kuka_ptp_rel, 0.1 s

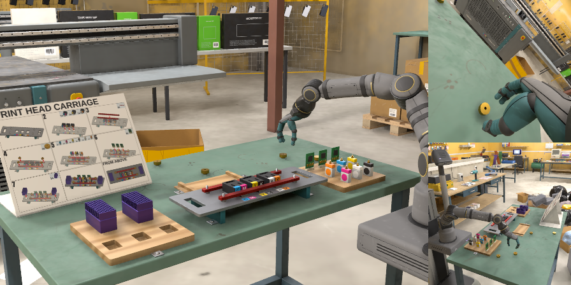R joints -146 -49 -122 72 -56 46 28, 652 8 888, -1 1 -100, 100 1 -1, 42, tips 13 12 105, 20 66 106, 6 66 105. Torso joints 428. Base. Camera -734 1276 1390, 79 -55 -26, -57 -82 -1

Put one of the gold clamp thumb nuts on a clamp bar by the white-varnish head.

PTP_REL {A1 -0.15, A2 -1.24, A3 0.39, A4 -0.27, A5 -1.62, A6 -0.18, A7 0.47}
GRIP(42.0)
